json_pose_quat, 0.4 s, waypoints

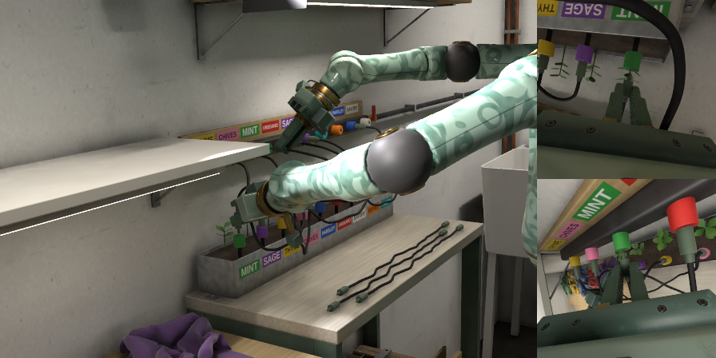R 625 150 1138, 46 51 -73, 1 -82 -57, 12. L 626 318 1013, 84 -30 -45, 34 94 -1, 12. Base. Camera -202 1384 1362, 57 -80 -20, -82 -57 -4
{"right": {"position": [0.625, 0.150, 1.138], "rotation": [0.290, -0.927, 0.064, -0.229], "gripper": 0.012}, "left": {"position": [0.626, 0.318, 1.013], "rotation": [0.516, 0.144, 0.839, -0.093], "gripper": 0.012}, "base": [0.000, 0.000, 0.000]}

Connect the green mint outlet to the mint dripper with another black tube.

{"right": {"position": [0.636, 0.150, 1.137], "gripper": 0.000}, "left": {"position": [0.625, 0.318, 1.003], "gripper": 0.000}}
